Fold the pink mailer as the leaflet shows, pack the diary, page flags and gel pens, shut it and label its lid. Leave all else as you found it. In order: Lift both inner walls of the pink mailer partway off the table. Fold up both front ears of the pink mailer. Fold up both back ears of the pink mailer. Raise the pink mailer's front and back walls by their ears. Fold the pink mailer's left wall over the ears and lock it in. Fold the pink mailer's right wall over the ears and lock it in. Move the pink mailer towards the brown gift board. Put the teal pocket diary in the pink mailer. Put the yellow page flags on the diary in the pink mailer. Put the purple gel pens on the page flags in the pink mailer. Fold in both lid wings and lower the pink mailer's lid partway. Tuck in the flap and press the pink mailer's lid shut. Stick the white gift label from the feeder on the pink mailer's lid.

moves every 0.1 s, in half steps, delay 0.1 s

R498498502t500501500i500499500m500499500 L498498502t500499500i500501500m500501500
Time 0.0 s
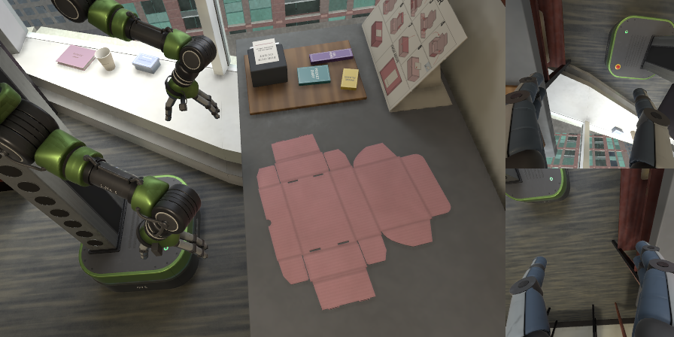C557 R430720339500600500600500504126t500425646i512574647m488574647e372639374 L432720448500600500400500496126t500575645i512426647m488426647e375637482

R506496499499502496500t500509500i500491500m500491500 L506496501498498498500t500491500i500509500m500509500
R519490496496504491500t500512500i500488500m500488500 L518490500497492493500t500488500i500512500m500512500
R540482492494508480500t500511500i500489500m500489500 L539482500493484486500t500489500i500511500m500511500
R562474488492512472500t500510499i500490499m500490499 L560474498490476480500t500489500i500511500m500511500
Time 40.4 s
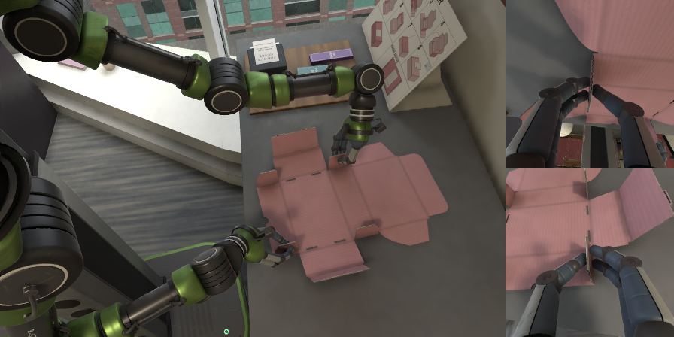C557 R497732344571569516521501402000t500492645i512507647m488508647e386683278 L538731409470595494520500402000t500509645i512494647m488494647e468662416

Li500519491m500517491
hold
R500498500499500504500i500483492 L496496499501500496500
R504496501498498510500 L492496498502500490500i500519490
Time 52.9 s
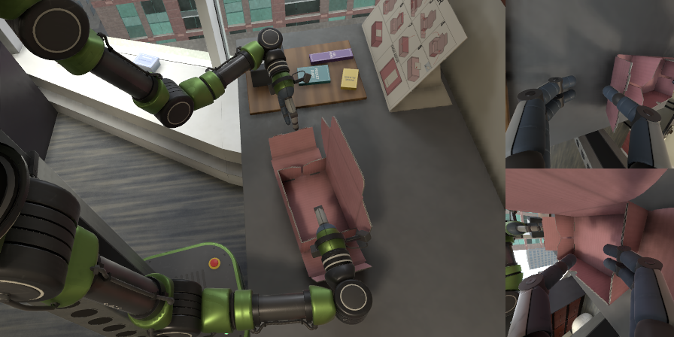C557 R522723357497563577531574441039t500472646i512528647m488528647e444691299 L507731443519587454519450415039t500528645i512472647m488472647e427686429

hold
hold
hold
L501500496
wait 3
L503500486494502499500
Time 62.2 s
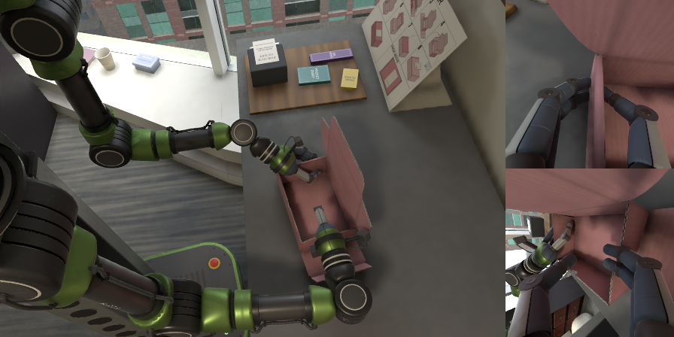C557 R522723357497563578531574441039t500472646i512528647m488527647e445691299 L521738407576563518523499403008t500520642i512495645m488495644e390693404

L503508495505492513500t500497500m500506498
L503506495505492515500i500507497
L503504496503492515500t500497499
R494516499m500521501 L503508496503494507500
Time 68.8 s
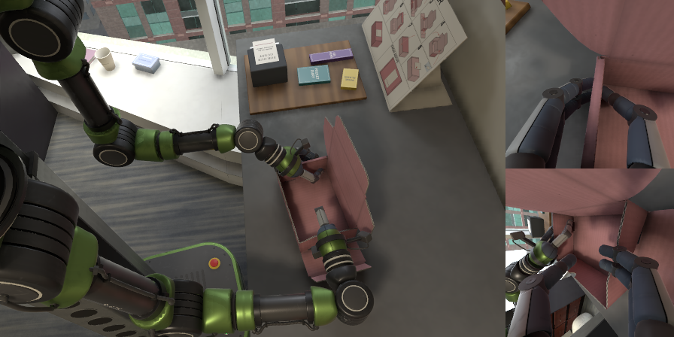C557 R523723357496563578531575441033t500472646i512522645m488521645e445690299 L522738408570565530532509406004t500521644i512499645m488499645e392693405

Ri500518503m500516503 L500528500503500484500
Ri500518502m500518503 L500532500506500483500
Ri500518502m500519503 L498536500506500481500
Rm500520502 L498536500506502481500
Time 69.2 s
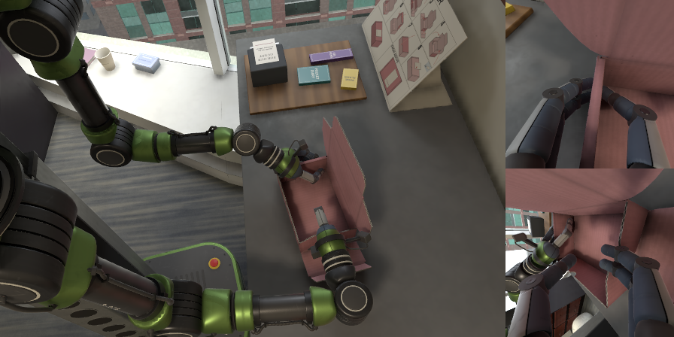C557 R522723356496563578531575441035t500472646i512526647m488522646e445690299 L522738408572562531534508406005t500521644i512499645m488499645e391693405

Ri500517501m500521502 L498536500506502481500
Ri500517501m500522502 L498536498
Ri500517501m500522502
Ri500517501m500523502
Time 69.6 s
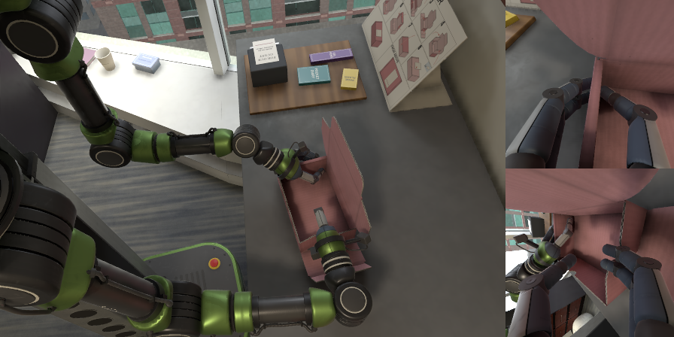C557 R522723356497563578530575441037t500472646i512527647m488523646e445690299 L523738408573560533531513406005t500522644i512499646m488500645e391693405

Rm500524502
hold
R496514501m500525502 L496538497t500486495i500512494m500510495
R496502501 L496534499497498487500t500481492i500516492m500513493
R496486497499498504500m500525502 L496528499t500481492
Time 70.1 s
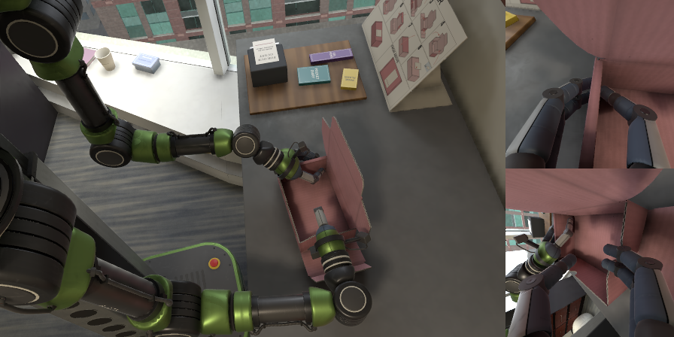C557 R522723356497563578530575441039t500472646i512529647m488526646e445691299 L523738408573560533531513406004t500521644i512499645m488500645e391693405

R498470491497498504500m500523502 L498524500497500487500t500480492i500516492m500513493
R503468474490502500500i500507500 L498522498497500487500m500513493
R513476448477506495500i500496500m500512501
R524488425465508491500i500488499m500502500 L498520498
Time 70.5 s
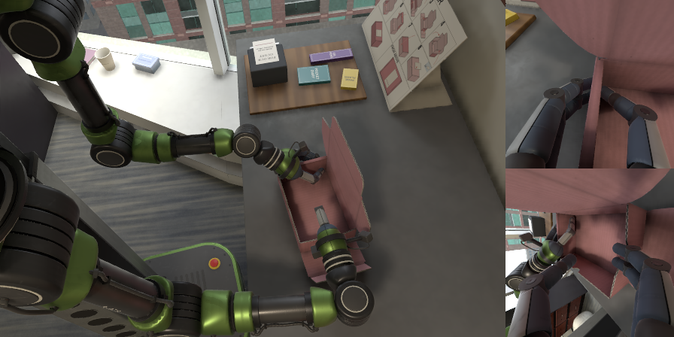C557 R523719353497565576530573439056t500472646i512542648m488547648e444691298 L522738408572561533533511406004t500521644i512500645m488501645e391693405

R531498410457510489500i500487499m500485499
R534504405455510489500m500481498
R535506403453512488500m500483499
R535508401457510491500m500491499
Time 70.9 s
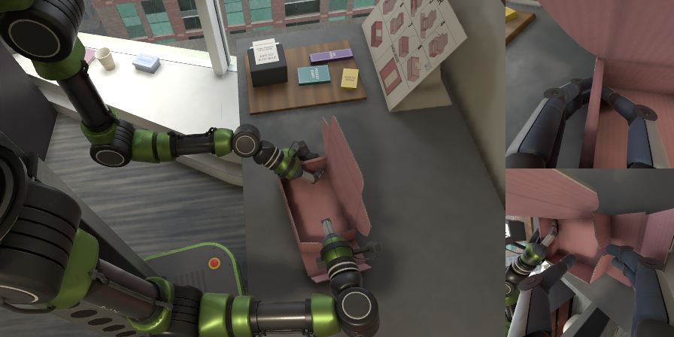C557 R528718339505580559530556423043t500472646i512529647m488534647e445690296 L523738408573561532533511406004t500521644i512500646m488501645e391693405

R541510394466510497500i500499500
R543516391478510508500
R545524391494508517500
R537536410505504524500
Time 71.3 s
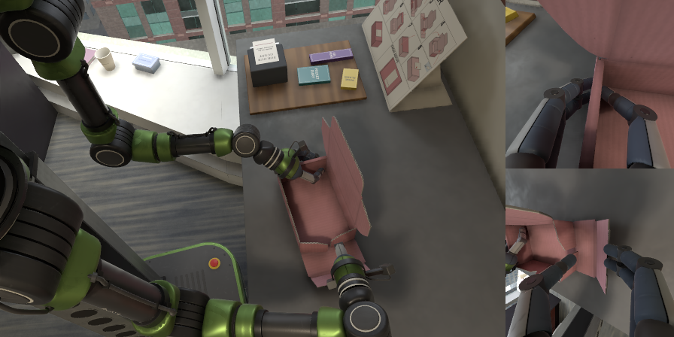C557 R534721322508589544526541413040t500472646i512528647m488528647e451689293 L523738408573561532533511406004t500521644i512500646m488501645e391693405

R525552440512500523500
R510558471510496519500
R504556493510496512500
R500544502507496508500
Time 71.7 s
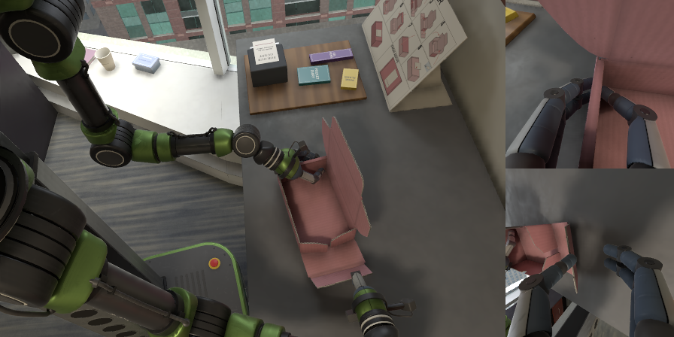C557 R538728312498587549521549415040t500472646i512528647m488528647e460685289 L523738408573561532533511406004t500521644i512500646m488501645e391693405

hold
hold
hold
hold
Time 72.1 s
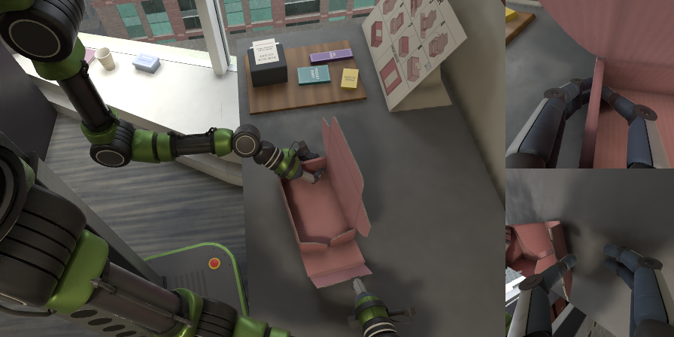C557 R538733312495586551521551417040t500472646i512528647m488528647e461685289 L523738408573561532533511406004t500521644i512500646m488501645e391693405

hold
hold
R499500504
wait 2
R498486502498502500500
R496470499495504497500
R492446498491508494500
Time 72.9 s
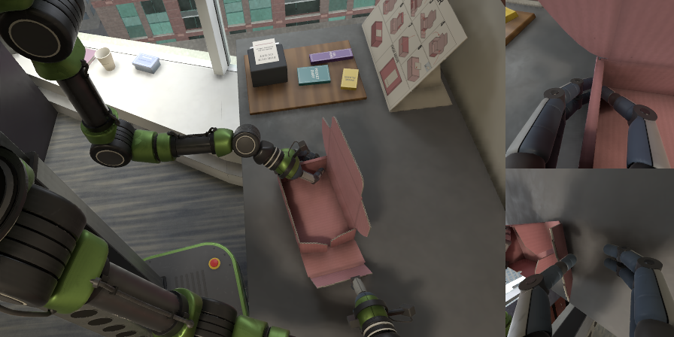C557 R538731312496586550520550416040t500472646i512528647m488528647e460685289 L523738408573561532533511406004t500521644i512500646m488501645e391693405

R489432506486510489500
R477434532482506486500
R466446564479500481500
R458462591480496479500
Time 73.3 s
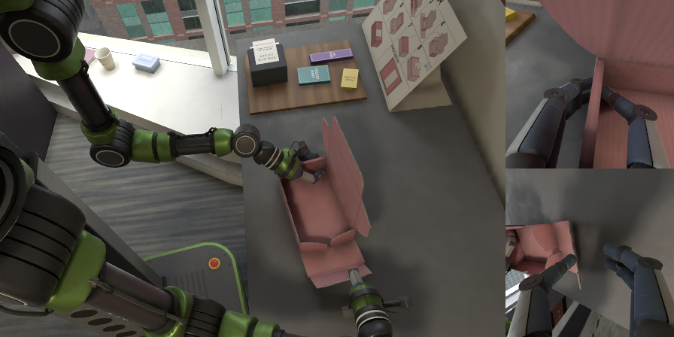C557 R535721315504590543520541411040t500472646i512528647m488528647e452688292 L523738408573561532533511406004t500521644i512500646m488501645e391693405

R458474604482494480500
R459486610490496481500
R459496610498496481500
R461502608502498482500
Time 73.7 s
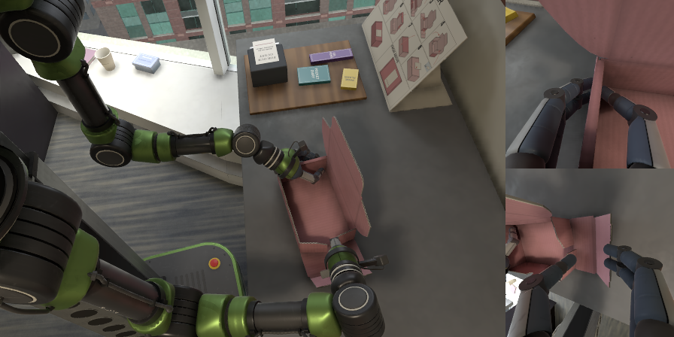C557 R528718332513593535527531409040t500472646i512528647m488528647e442691297 L523738408573561532533511406004t500521644i512500646m488501645e391693405

R464510603504498482500
R473526580503500486500
R480544555
R490560529
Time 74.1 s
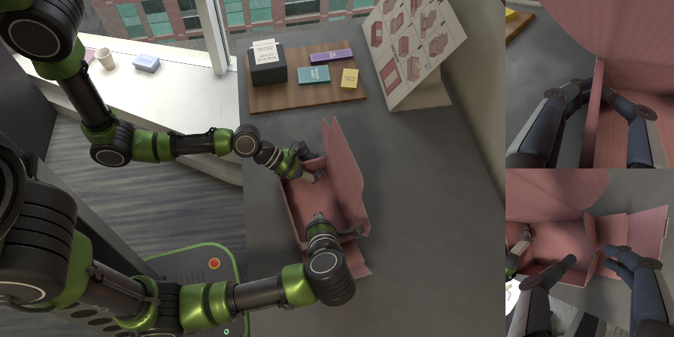C557 R523722346521591537530530409040t500472646i512528647m488528647e434692299 L523738408573561532533511406004t500521644i512500646m488501645e391693405

R495564515502500498500
R497556516
R496542520
R494526527
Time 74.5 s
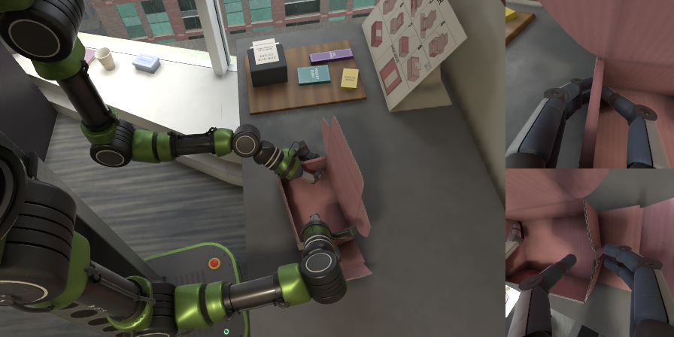C557 R523730348521590538530531410040t500472646i512528647m488528647e431693299 L523738408573561532533511406004t500521644i512500646m488501645e391693405

R493516531
R493508531
R494504529
R495502522
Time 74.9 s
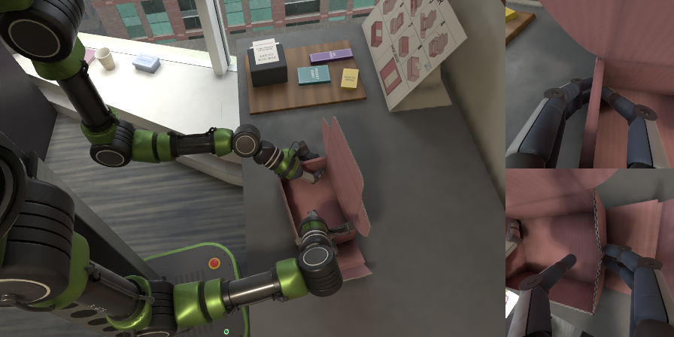C557 R521732353521590538530531410040t500472646i512528647m488528647e431693299 L523738408573561532533511406004t500521644i512500646m488501645e391693405

hold
hold
hold
hold
R503492495498500500500
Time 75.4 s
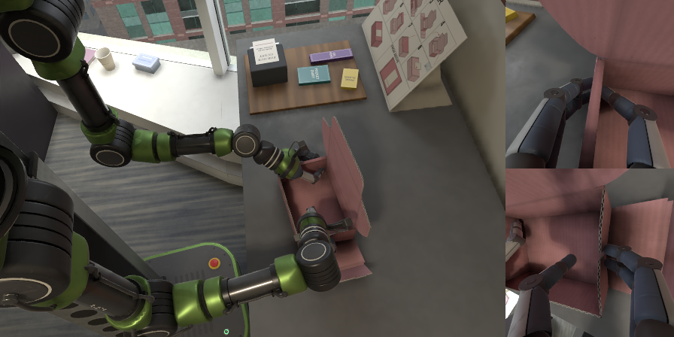C557 R521732354521590538530531410040t500472646i512528647m488528647e431693299 L523738408573561532533511406004t500521644i512500646m488501645e391693405

R507480485
R511460478
R514442474498500500500
R515432468498500502500
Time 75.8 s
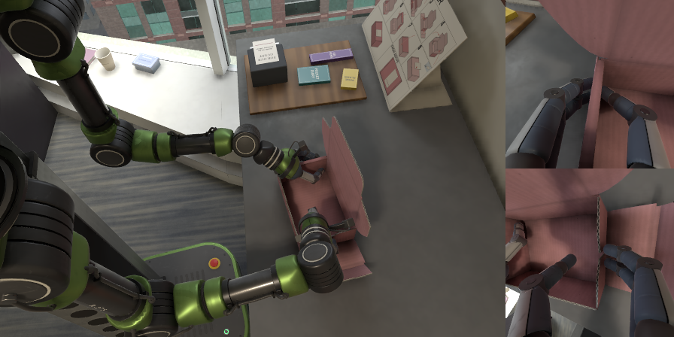C557 R523726351521590537530530409040t500472646i512528647m488528647e432693299 L523738408573561532533511406004t500521644i512500646m488501645e391693405

R519430459499500504500
R526450434501500506500
R535474411500498508500
R541494394502498509500
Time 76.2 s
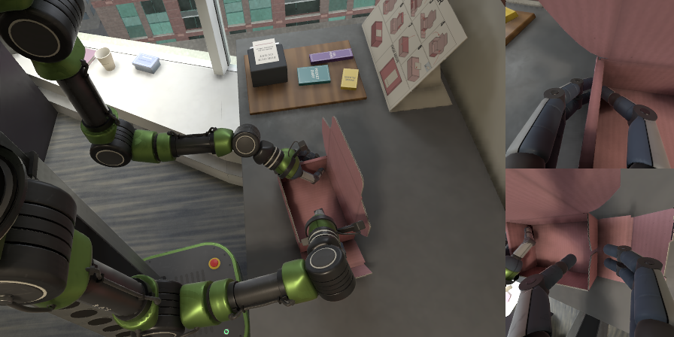C557 R526718342519591537529531409040t500472646i512528647m488528647e437692299 L523738408573561532533511406004t500521644i512500646m488501645e391693405

R544504387504500509500
R545510385505502513500
R544514387508502518500
R543520394511504525500
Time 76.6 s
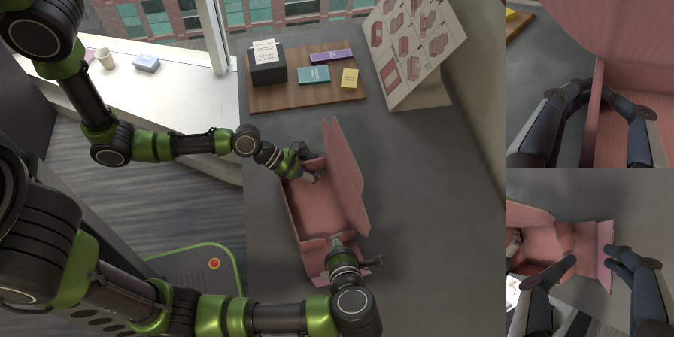C557 R533720324513591540527536411040t500472646i512528647m488528647e447690295 L523738408573561532533511406004t500521644i512500646m488501645e391693405

R538530406515504526500
R528544436514502523500
R516554464512500519500
R504554489509498514500
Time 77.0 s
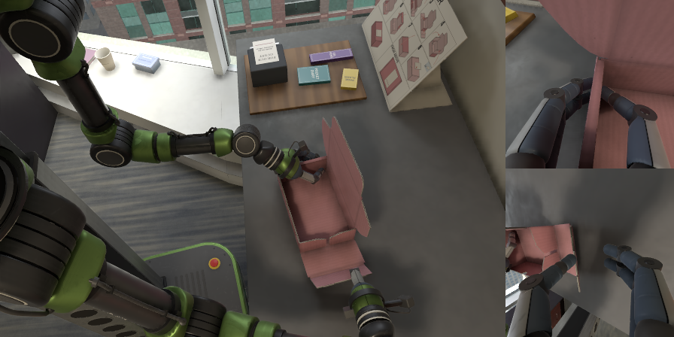C557 R538726312501588547520546414040t500472646i512528647m488528647e457686290 L523738408573561532533511406004t500521644i512500646m488501645e391693405

R500548500506498509500
R499532504503498505500
R499518504502498502500
hold
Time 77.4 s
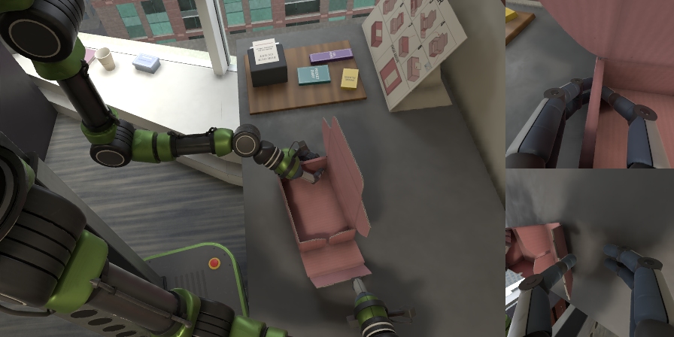C557 R538732311497586550519550415040t500472646i512528647m488528647e460685289 L523738408573561532532511406004t500521644i512500646m488501645e391693405

hold
R500500502
hold
R498498508502500500500
R496498520506498501500
R491498535511498504500
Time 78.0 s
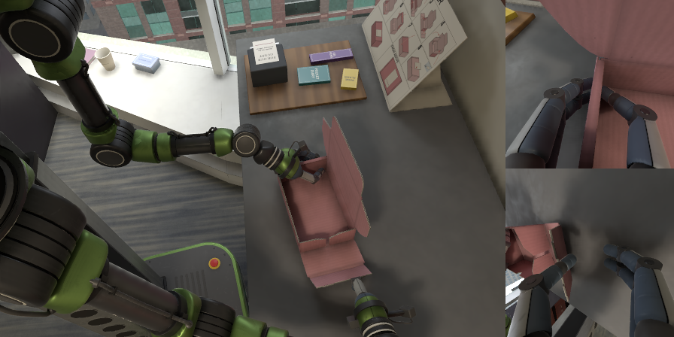C557 R538732312497586551520550416040t500472646i512528647m488528647e460685289 L523738408573561532532511406004t500521644i512500646m488501645e391693405

R488498547515496505500
R487498554519496506500
R486498556519496506500
R486502556521496506500
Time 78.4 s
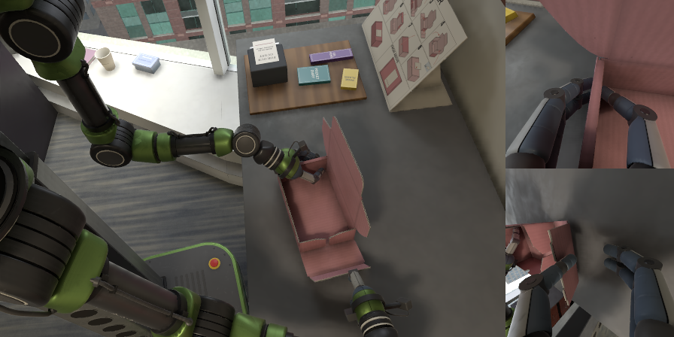C557 R536732319493581558520558421040t500472646i512528647m488528647e460685290 L523738408573561532532511406004t500521644i512500646m488501645e391693405

R486510556521496506500t500499500
R487516554522496505500
R487522552522498505500
R487518550520498504500
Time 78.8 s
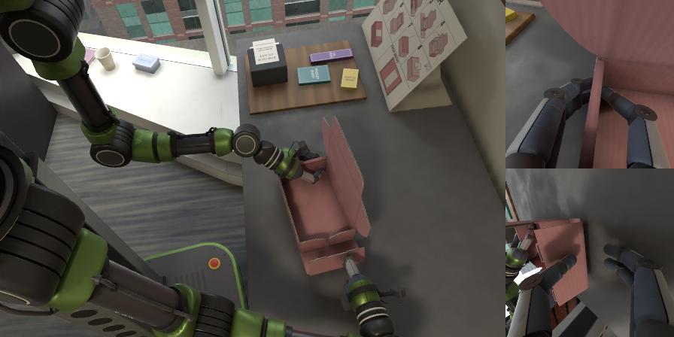C557 R534733328489574567519567429039t500472645i512528647m488528647e461685292 L523738408573561532532511406004t500521644i512500646m488501645e391693405

R488506549518500502500
R489490543515500497500
R489478532510500492500t500498501
R491476523506500491500
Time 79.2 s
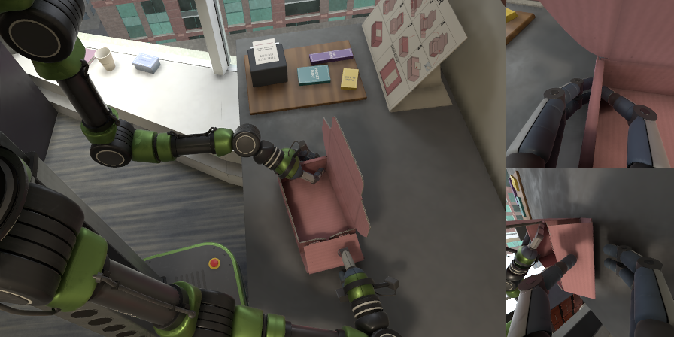C557 R532733335488567574519574436040t500472645i512528647m488528647e459686293 L523738408573561532532511406004t500521644i512500646m488501645e391693405

hold
Rt500499500
hold
Ri500499500
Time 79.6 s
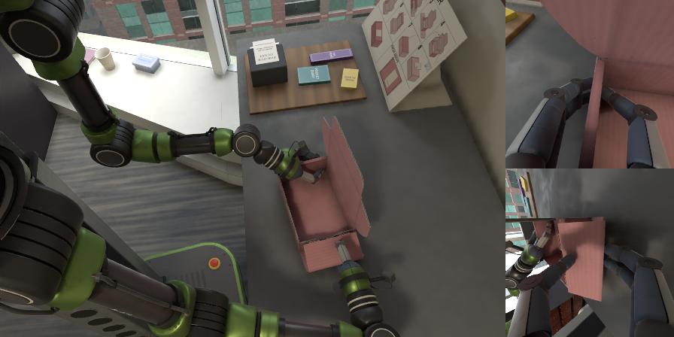C557 R531731337491566575522575437041t500470646i512529647m488528647e457687294 L523738408573561532532511406004t500521644i512500646m488501645e391693405

hold
R499498504
R496490509499500494500t500501500i500498500
R492480519499500487500
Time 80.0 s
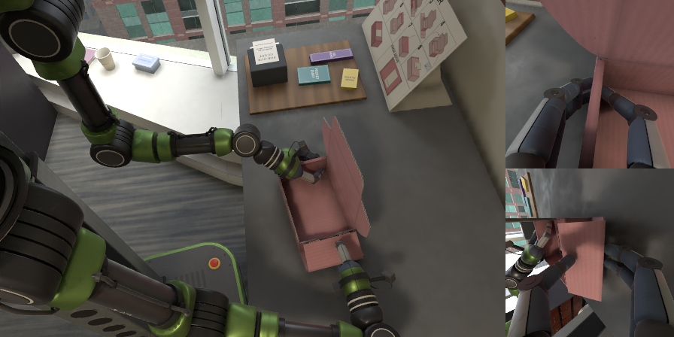C557 R531730337491566575522575437041t500470646i512529647m488528647e457687294 L523738408573561532532511406004t500521644i512500646m488501645e391693405

R488474528496502481500
R486470536495502476500
R483472541495502474500i500497499
R482478545495502474500t500501499
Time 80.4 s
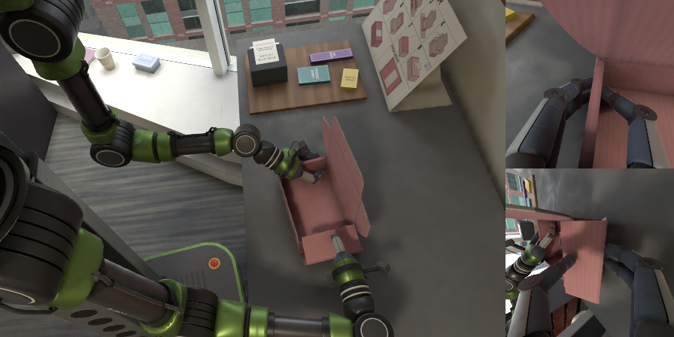C557 R529725342501568573531569435041t500470646i512529647m488528647e450689296 L523738408573561532532511406004t500521644i512500646m488501645e391693405

R482488549493502474500
R483496550494504472500i500497499
R490504547488506471500t500501500
R497510542484510468500
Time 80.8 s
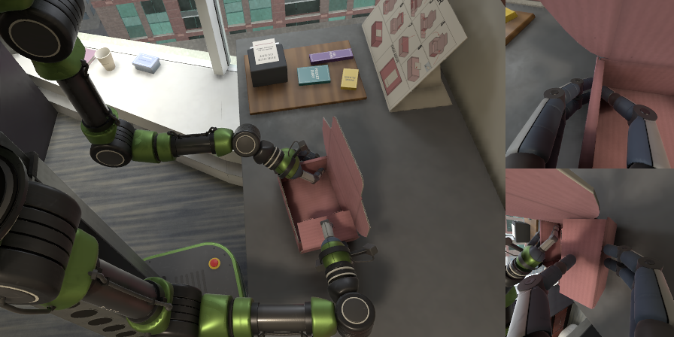C557 R527724349512570570539562432040t500471645i512527646m488528647e442691298 L523738408573561532532511406004t500521644i512500646m488501645e391693405

R507510534478514467500i500498500
R515512526472518466500
R518514520471520465500
R517514516471522465500i500500501
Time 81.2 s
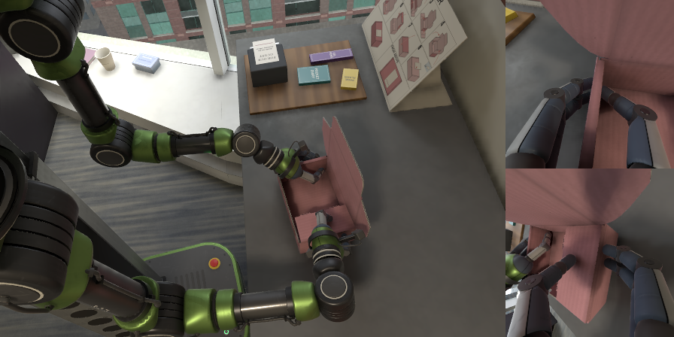C557 R529726353531575559542544421039t500471645i512526646m488528647e434692299 L523738408573561532532511406004t500521644i512500646m488501645e391693405

R511516515470524467500
R507518514470524467500t500501501
R504520511470526467500
R502520509472526468500
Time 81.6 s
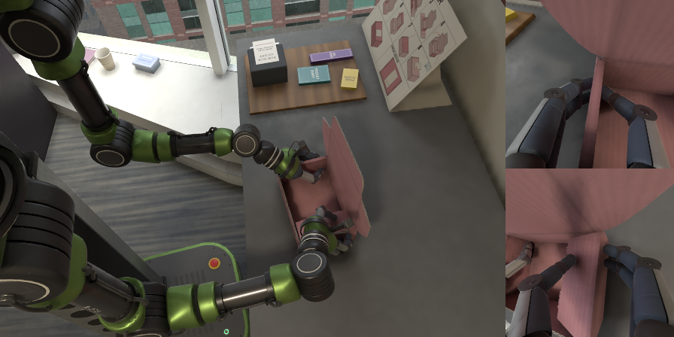C557 R531729355551576541537523410039t500471646i512527647m488528647e425693298 L523738408573561532532511406004t500521644i512500646m488501645e391693405

R501522504474528466500
R502522500476528466500
R504524499478528467500i500500499
R504520499481526472500t500500499i500501500
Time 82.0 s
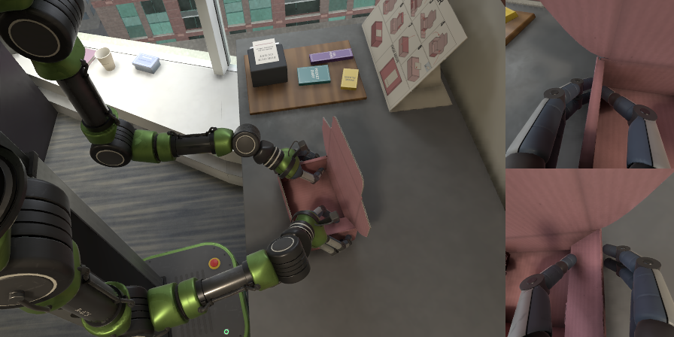C557 R532733354571567519523503403039t500472646i512527646m488528647e417693295 L523738408573561532532511406004t500521644i512500646m488501645e391693405

R504516499486518479500
Rt500499499
hold
R502502500
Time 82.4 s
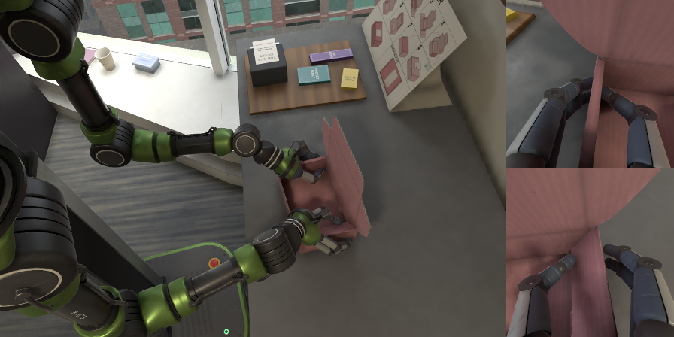C557 R532734354577563512518497402040t500470645i512528647m488528647e415693294 L523738408573561532533511406004t500521644i512500646m488501645e391693405

Rt500501501
hold
R502502500t500499501i500495500m500495500
R502504498502498500500
R505504497t500499500i500495500m500495500
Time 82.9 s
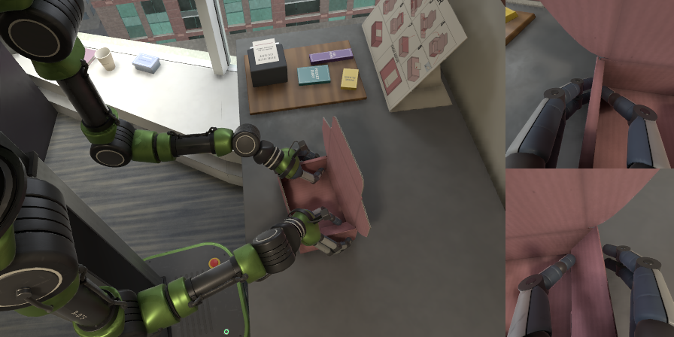C557 R532734354577563512518497402038t500470646i512525647m488525647e415693294 L523738408573561532532511406004t500521644i512500646m488501645e391693405

R505504497504496501500i500495500m500495500
R505504497i500495500m500495500
R505504497502496500500i500495500m500495500
R505504497502496500500i500495500m500495500
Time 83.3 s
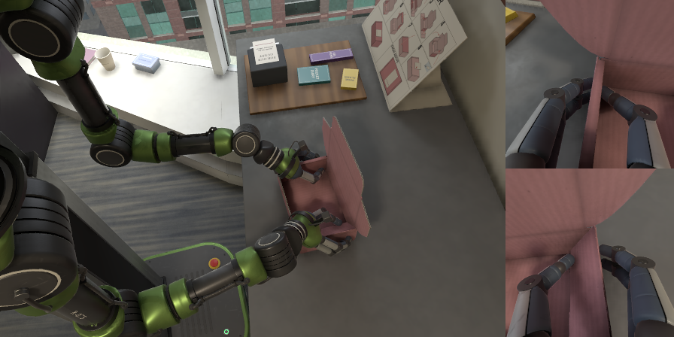C557 R533734353577563515520499402034t500469646i512519647m488520647e415693294 L523738408573561532532511406004t500521644i512500646m488501645e391693405

R505504495502496500500i500495500m500495500
R505504495504496501500i500499500m500495500
Rm500495500
R505502497502498500500m500494500
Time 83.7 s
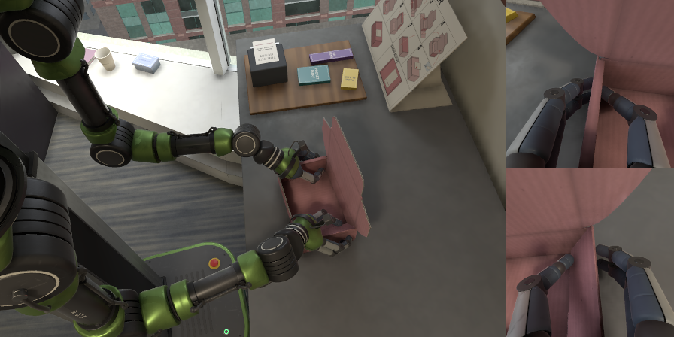C557 R533735352576563518522501402031t500468646i512517647m488515647e415693294 L523738408573561532533511406004t500521644i512500646m488501645e391693405

R504502499t500506499i500495499m500497499
Rt500516496i500488496m500491496
Rt500525492i500482493m500486493
Rt500520493i500486494
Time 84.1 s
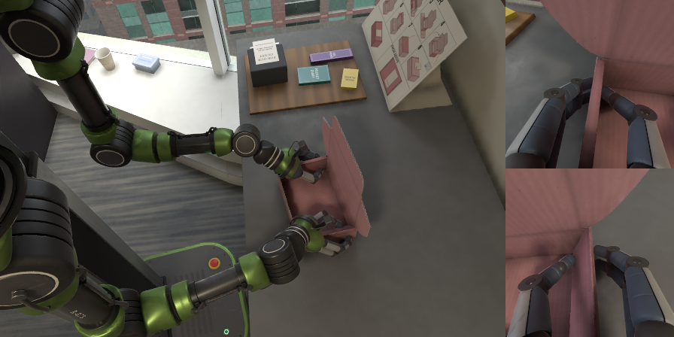C557 R534735352576563518522501403020t500475644i512511645m488512646e415693295 L523738408573561532532511406004t500521644i512500646m488501645e391693405

Rt500513496i500488496m500487495
hold
R500502502m500488496
R500506502
R500512502500500498500t500515496i500487495m500487495
R499518504498500498500t500517495i500486494m500485494
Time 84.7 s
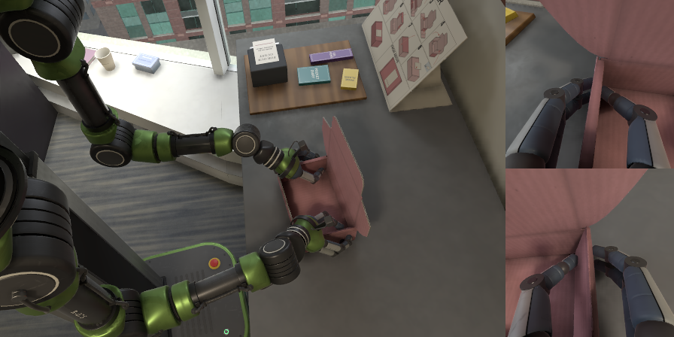C557 R534735352576562518522501402018t500476644i512510646m488511646e415693295 L523738408573561532533511406004t500521644i512500646m488500645e391693405

R499524504499502496500t500519493i500484493m500483493
R499528504499502496500
R497532504
R497534504500500498500i500486494m500485494
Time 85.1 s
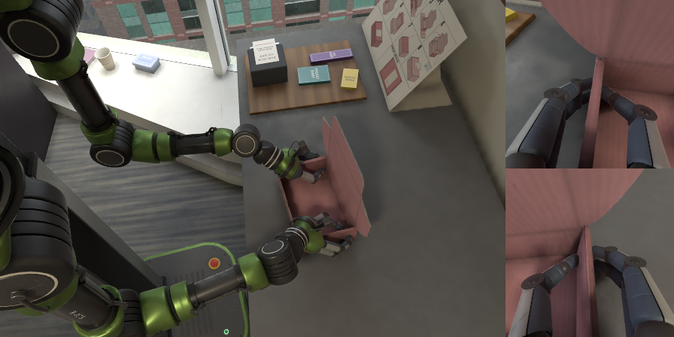C557 R534736352578560517521500402014t500479643i512509645m488509645e415692294 L523738408573560532533511406004t500521644i512500646m488500645e391693405

R497538505498500498500
hold
hold
hold
